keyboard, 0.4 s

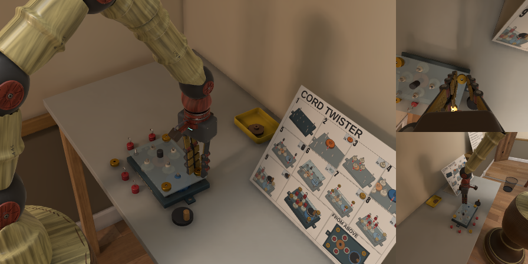R -7 965 1019, 1 100 1, 77 0 -64, 24. Base. Camera 1034, -1 64 77, 100 1 0

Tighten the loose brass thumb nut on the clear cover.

> w1 i1 e46 x24
